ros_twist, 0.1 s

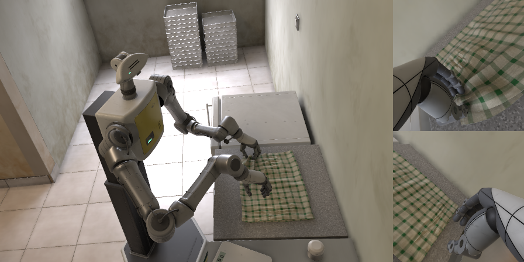R 640 -114 201, 0 0 -100, 89 46 0, 38, tips 14 24 134, 25 78 135, 6 78 135, -11 78 131. L 516 283 17, 3 1 -100, -99 -9 -4, 24, tips 16 -32 133, 24 -69 135, 6 -75 135, -11 -68 131. Camera 874 -1116 1367, -33 71 -62, 93 34 -11

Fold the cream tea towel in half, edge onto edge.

right_twist: {linear: {x: 0.000, y: 0.000, z: 0.000}, angular: {x: 0.00, y: 0.00, z: 0.00}}
right_gripper: {position: 0.038}
right_thumb: {thumb_x: 0.000, thumb_y: 0.000, thumb_z: 0.000}
right_index: {index_x: 0.000, index_y: 0.000, index_z: 0.000}
right_middle: {middle_x: 0.000, middle_y: 0.000, middle_z: 0.000}
right_ring: {ring_x: 0.000, ring_y: 0.000, ring_z: 0.000}
left_twist: {linear: {x: 0.013, y: 0.008, z: 0.000}, angular: {x: 0.00, y: 0.00, z: 0.00}}
left_gripper: {position: 0.026}
left_thumb: {thumb_x: 0.000, thumb_y: 0.000, thumb_z: 0.000}
left_index: {index_x: 0.000, index_y: 0.000, index_z: 0.000}
left_middle: {middle_x: 0.000, middle_y: 0.000, middle_z: 0.000}
left_ring: {ring_x: 0.000, ring_y: 0.000, ring_z: 0.000}
